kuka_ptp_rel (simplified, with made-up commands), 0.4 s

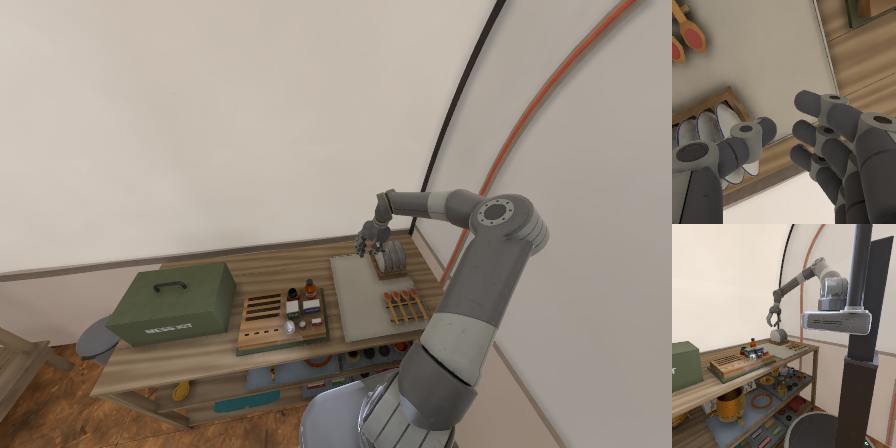R joints 61 53 57 96 -59 59 -65, 638 -185 236, 15 13 -98, 52 83 19, 15, tips 0 -19 174, 30 18 177, 0 19 177, -30 18 177. Torso joints 840. Base. Camera 22 133 959, 74 -21 -64, -27 -96 0

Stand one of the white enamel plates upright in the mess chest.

PTP_REL {A1 3.87, A2 8.14, A3 1.07, A4 -14.10, A5 -0.90, A6 9.17, A7 -28.34}
GRIP(12.2)
SET_thumb({thumb_x 0.0, thumb_y 3.1, thumb_z -0.8})
SET_index({index_x 0.0, index_y -1.8, index_z 0.3})
SET_middle({middle_x 0.0, middle_y -1.3, middle_z 0.2})
SET_ring({ring_x 0.0, ring_y -1.8, ring_z 0.3})
SET_torso({t1 0.9})
